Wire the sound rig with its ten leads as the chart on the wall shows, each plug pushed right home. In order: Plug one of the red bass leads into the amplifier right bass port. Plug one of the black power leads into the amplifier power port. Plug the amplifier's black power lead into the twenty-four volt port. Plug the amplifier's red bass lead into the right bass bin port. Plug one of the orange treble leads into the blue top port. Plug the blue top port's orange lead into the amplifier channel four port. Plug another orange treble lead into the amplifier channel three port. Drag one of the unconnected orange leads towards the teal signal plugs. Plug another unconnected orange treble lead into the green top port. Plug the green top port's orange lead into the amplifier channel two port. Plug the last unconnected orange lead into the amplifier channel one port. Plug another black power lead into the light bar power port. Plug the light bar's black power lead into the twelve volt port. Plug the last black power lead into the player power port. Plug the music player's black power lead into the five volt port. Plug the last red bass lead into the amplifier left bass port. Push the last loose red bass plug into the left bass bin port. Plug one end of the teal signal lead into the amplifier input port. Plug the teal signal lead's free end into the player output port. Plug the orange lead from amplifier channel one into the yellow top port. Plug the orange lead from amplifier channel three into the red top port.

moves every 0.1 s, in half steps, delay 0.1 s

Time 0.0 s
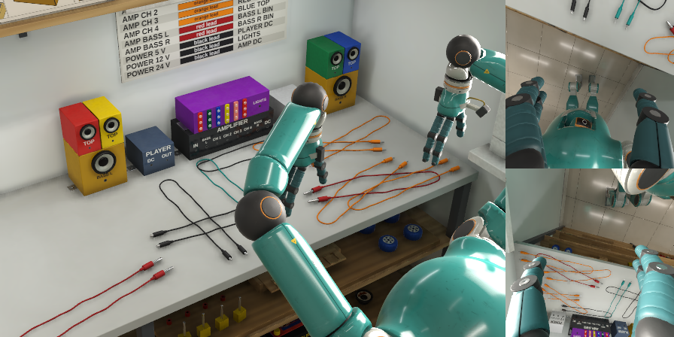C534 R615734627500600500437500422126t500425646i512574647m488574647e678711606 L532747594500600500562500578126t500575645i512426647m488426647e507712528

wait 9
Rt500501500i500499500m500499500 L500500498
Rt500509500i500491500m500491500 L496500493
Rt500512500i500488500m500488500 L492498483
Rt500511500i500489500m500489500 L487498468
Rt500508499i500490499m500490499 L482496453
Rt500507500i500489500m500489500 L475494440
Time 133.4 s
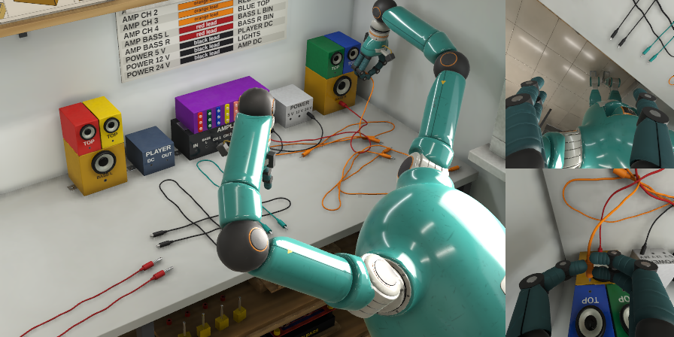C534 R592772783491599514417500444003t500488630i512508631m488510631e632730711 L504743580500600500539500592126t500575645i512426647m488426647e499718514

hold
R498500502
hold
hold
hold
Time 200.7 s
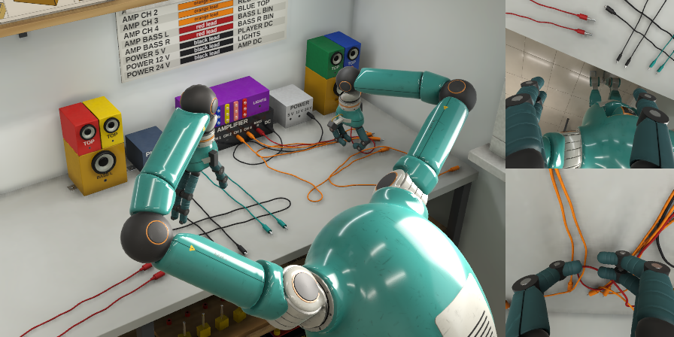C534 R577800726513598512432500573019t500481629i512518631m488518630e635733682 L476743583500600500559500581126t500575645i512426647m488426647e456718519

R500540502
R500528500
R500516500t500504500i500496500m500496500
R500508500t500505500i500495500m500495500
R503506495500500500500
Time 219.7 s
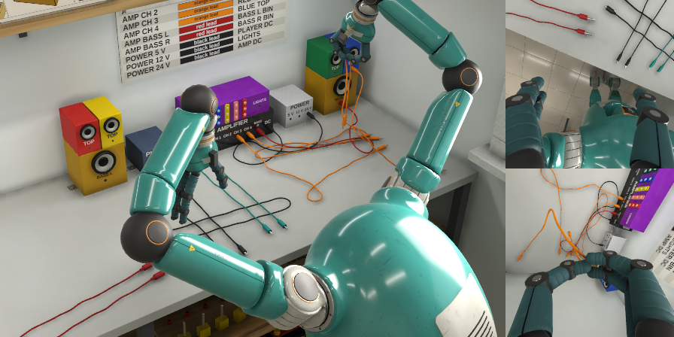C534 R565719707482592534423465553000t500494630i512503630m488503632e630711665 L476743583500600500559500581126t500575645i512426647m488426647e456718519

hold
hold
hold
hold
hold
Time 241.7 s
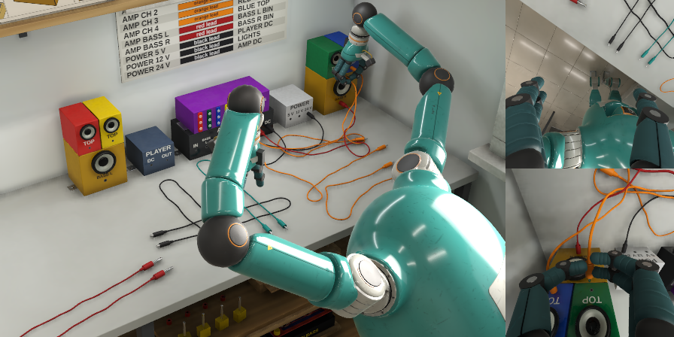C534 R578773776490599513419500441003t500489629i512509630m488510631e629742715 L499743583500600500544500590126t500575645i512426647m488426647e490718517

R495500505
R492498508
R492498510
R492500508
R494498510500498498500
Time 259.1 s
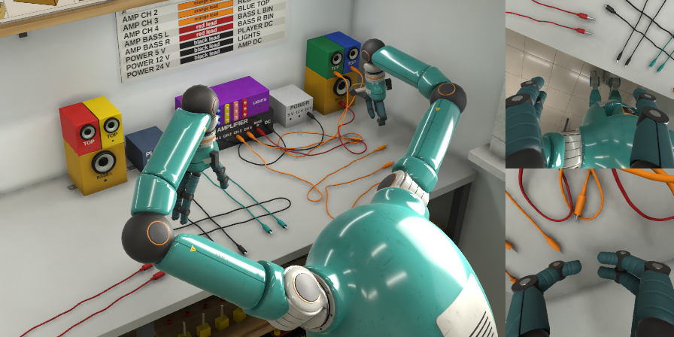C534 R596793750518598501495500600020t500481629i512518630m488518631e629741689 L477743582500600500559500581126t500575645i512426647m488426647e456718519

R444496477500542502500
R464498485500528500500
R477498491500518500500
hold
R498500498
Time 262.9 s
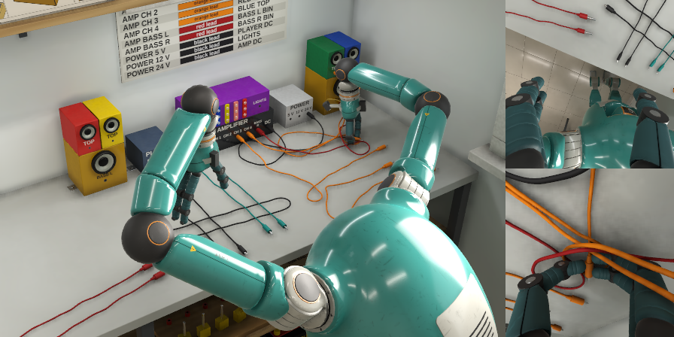C534 R582808747516599496525500597007t500485630i512510630m488511631e624749694 L477743582500600500559500581126t500575645i512426647m488426647e456718519

Rt500509495i500496497m500493497
Rt500513492i500492494m500489494
Rt500513492i500490494m500488494
Rt500513492
hold
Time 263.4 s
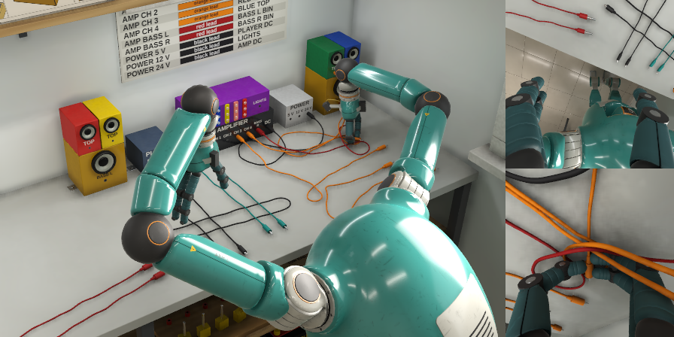C534 R582808747516599496525500597004t500488629i512508629m488510630e624749694 L477743582500600500559500581126t500575645i512426647m488426647e456718519

R508488498
R521466493500498498500t500510494i500493497m500490495
R535440482500488500500i500494497
R543420470500476500500
R530418461500462500500
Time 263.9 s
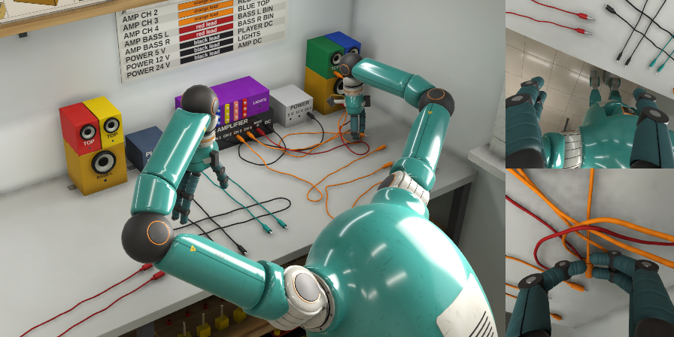C534 R588799745517598497519500598004t500488629i512508630m488510631e629740689 L477743582500600500559500581126t500575645i512426647m488426647e456718519

R500430451500444500500
R474446448500434500500
R461458451500430498500
R454470459500430498500t500511493i500492496m500489495
R450478468500430500500t500512492m500489494
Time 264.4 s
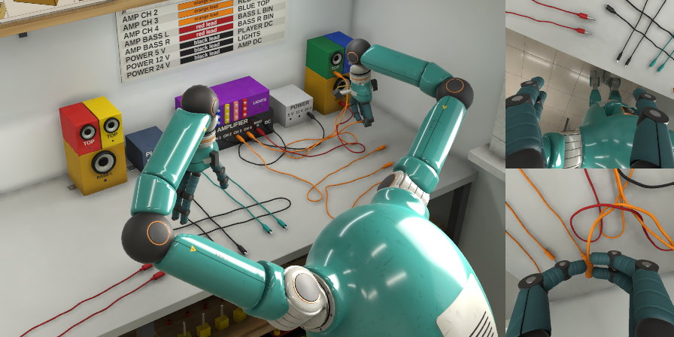C534 R585784733517598506469500595004t500488629i512508630m488510631e633733682 L477743582500600500559500581126t500575645i512426647m488426647e456718519

R448486479498430500500t500513492i500491495m500488494
R448494487498432500500
R448500495500432500500t500514491i500490494m500487493
R447502499500430500500
R445504502500430500500
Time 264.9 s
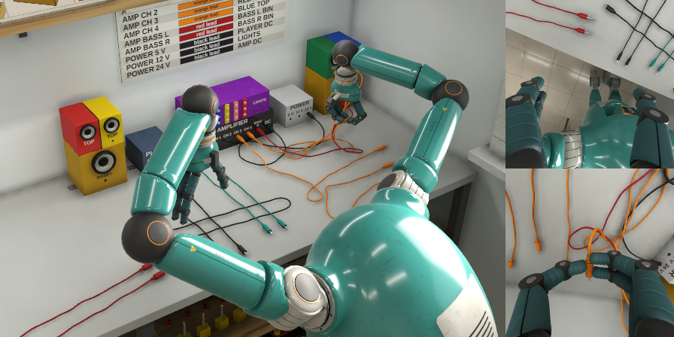C534 R571780728510598514417500556004t500488630i512508630m488510631e631736686 L477743582500600500559500581126t500575645i512426647m488426647e456718519

R445504502500430500500t500513492i500491495m500488493
R445504502500430500500t500511494i500493497m500490495
R446504504502430502500t500511493i500492496m500489494
R449504503502436502500i500493496m500490495
R459504501500446500500i500492495m500489494
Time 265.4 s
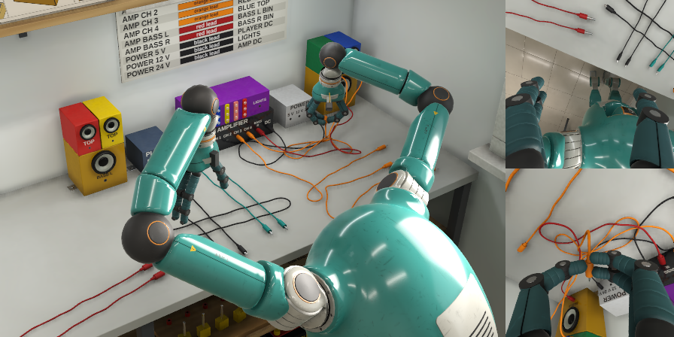C534 R554781729498598518401500487004t500488630i512508630m488510631e622747694 L477743582500600500559500581126t500575645i512426647m488426647e456718519

R470502502500460500500t500512492i500491495e478514513
R480502502502474500500e487506507
R490500500502486500500e495504503
Re498500500
R500500500
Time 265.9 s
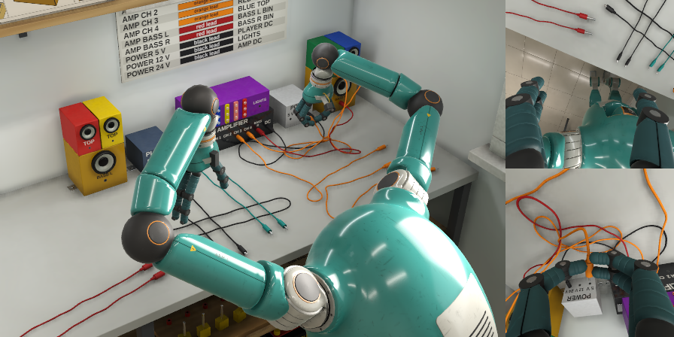C534 R548782729493598517408501461004t500488630i512508630m488510631e619749696 L477743582500600500559500581126t500575645i512426647m488426647e456718519

hold
hold
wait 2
B501502503
B504508513
B508517526
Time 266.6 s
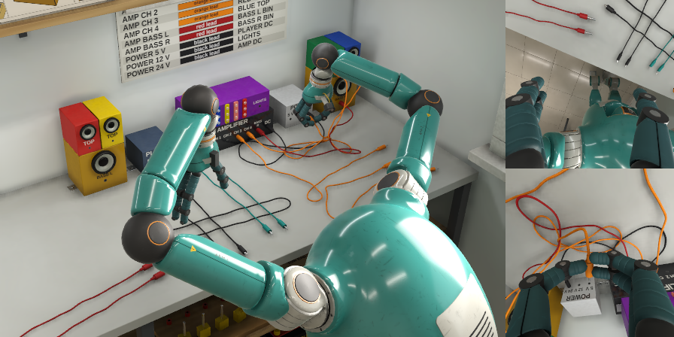C534 R547782729493598517408501460003t500488630i512508630m488510631e616749696 L476743582500600500558500581126t500575645i512426647m488426647e456718516

B511525536
B513529541
R498498498500500500500 B512528542
B511524536
B508518526
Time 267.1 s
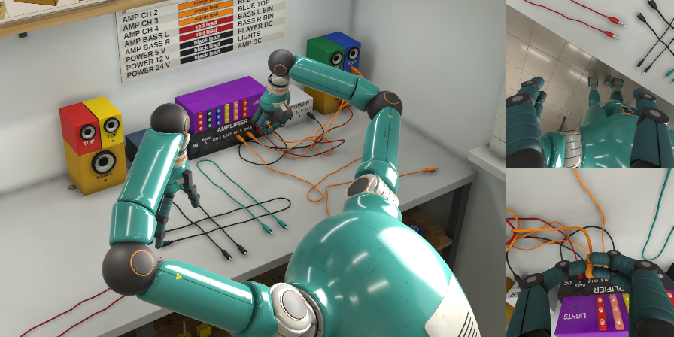C534 R513782716491598516414501449003t500488630i512508630m488510631e588749693 L462743561500600500548500588126t500575645i512426647m488426647e451718496

B504509513
hold
hold
hold
hold
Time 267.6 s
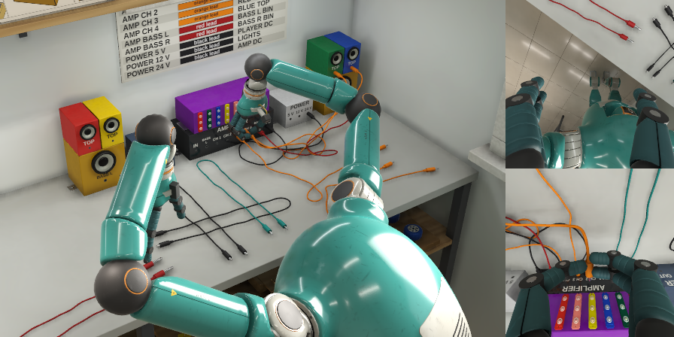C534 R502782711490598515417500445003t500488630i512508630m488510631e577749691 L458743553500600500543500590126t500575645i512426647m488426647e450718487

hold
hold
hold
Rt500511493i500493495
hold
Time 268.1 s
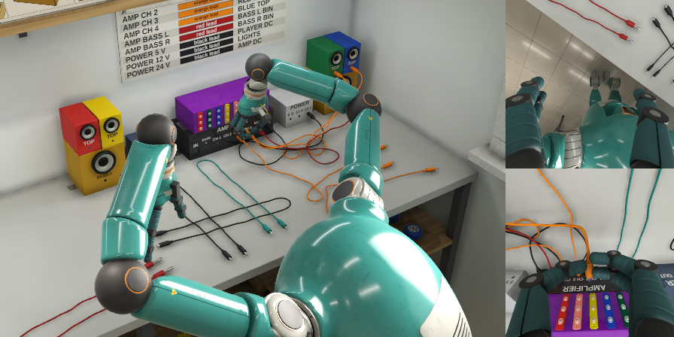C534 R502782711490598515417500445003t500488630i512507630m488510631e577749691 L458743553500600500543500590126t500575645i512426647m488426647e450718487

R498508500503500495500
R497528505509500486500
R487548515510500481500
R473558535507500486500
R467560548505500493500
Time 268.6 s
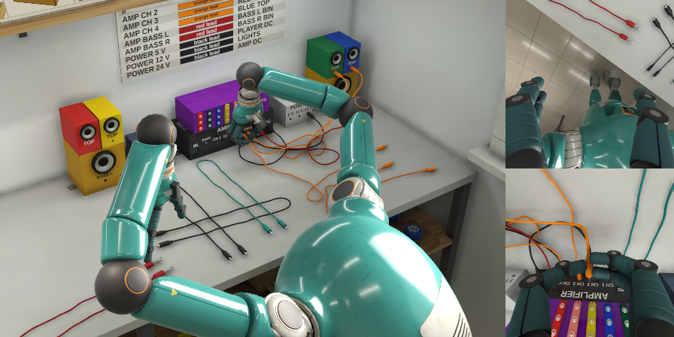C534 R500789713500598521417512445003t500488630i512508630m488510631e572753693 L458743553500600500543500590126t500575645i512426647m488426647e450718487

R472558541i500492496
R482548529t500513492i500491495m500488493
R489532517
R494518510t500511493i500493496m500489494
hold
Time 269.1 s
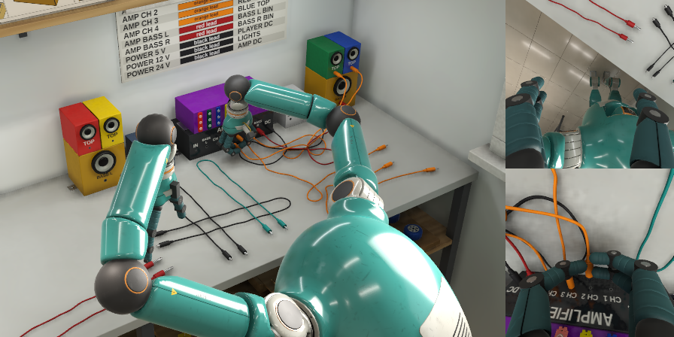C534 R494802721502598522418514445003t500488630i512508630m488510631e565761694 L458743553500600500543500590126t500575645i512426647m488426647e450718487

hold
hold
R498500502
R495498505
R493498508498498500500
R494498510
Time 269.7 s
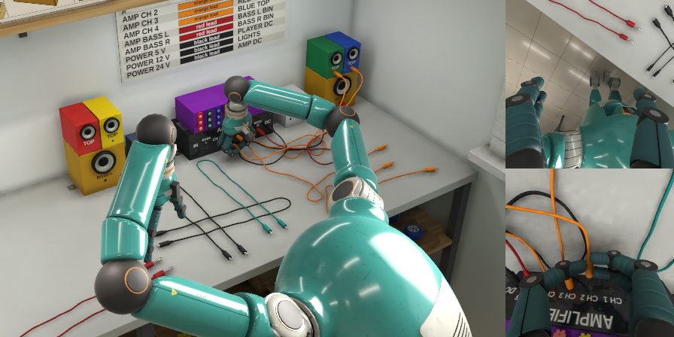C534 R494802722502597522418514445003t500488630i512508630m488510631e564761694 L458743553500600500543500590126t500575645i512426647m488426647e450718487

R494498511
R494498510500500498500
R494498510
R494500510500498498500
R494502510
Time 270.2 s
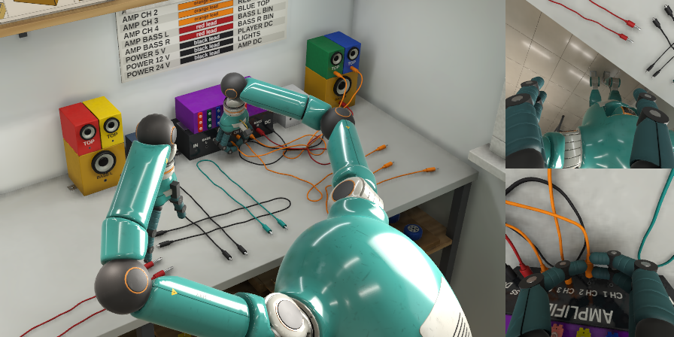C534 R492802725502598521418514444003t500488630i512508630m488510631e561762694 L458743553500600500543500590126t500575645i512426647m488426647e450718487

R496506509500500500500
R495504507
R495500507
R493498508
R493498508i500492496
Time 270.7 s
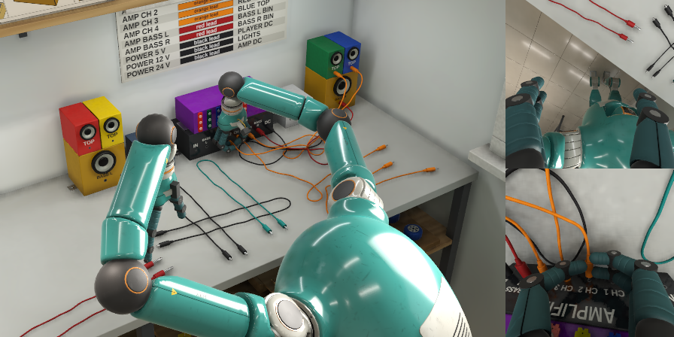C534 R491802727503598521419514443003t500488630i512508630m488510631e559763694 L458743553500600500543500590126t500575645i512426647m488426647e450718487

R494498510500500502500t500513492i500491495m500488494
R492498512503500503500t500514490i500490494m500487492
R492498510t500515490i500489494m500486492
R490498512505500503500
R489498515505500503500
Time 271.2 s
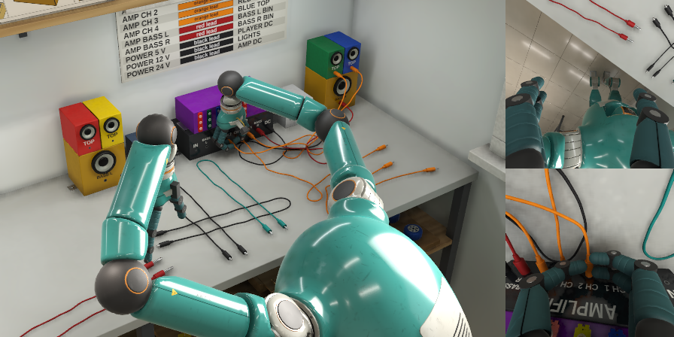C534 R490802729502598521419514444003t500488630i512507630m488510632e558764694 L458743553500600500543500590126t500575645i512426647m488426647e450718487

R489500517505500505500
R490500512
hold
hold
R497498505
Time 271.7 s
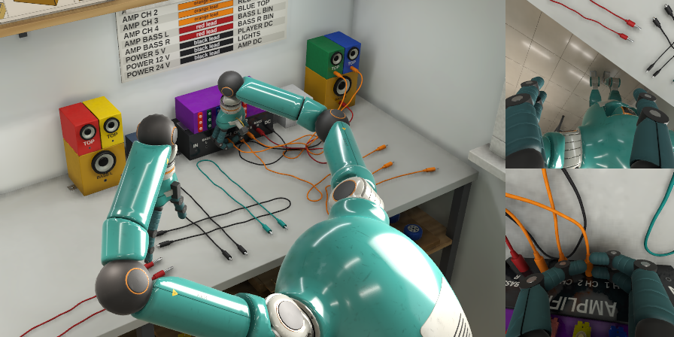C534 R489802730501597524418514444003t500488630i512507630m488509632e558764694 L458743553500600500543500590126t500575645i512426647m488426647e450718487

R500500500t500513491i500492495m500489493
R500500498t500505495i500500498m500497496
Rt500497499i500507500m500505498
Rt500495500i500509501m500507499
Rt500494500i500509501m500508500
